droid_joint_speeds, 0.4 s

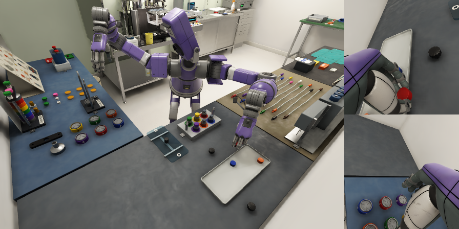R joints 54 118 23 90 -63 91 -169, 402 -418 306, 0 0 -100, 100 0 0, 96, tips 15 -12 123, 21 106 124, 4 106 125, -13 107 122. L joints 137 54 -89 89 87 -64 14, 639 232 50, 0 0 -100, -92 39 0, 18, tips 16 -31 124, 24 -64 125, 6 -64 125, -10 -40 61. Torso joints 248. Base. Camera 1198 -40 672, -77 -4 -64, -7 100 1

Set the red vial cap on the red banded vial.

[0.00, 0.00, 0.00, 0.00, 0.00, 0.00, 0.00, 0.00, 0.000, 0.000, 0.000, 0.000, 0.000, 0.000, 0.000, 0.000, 0.000, 0.000, 0.000, 0.000, 0.20, 0.14, 0.08, 1.00, -0.32, -0.42, 1.19, 0.97, 0.001, -0.015, -0.004, -0.003, 0.006, -0.002, 0.000, 0.009, -0.003, 0.000, -0.003, -0.009, 0.001, 0.000, 0.000, 0.000]
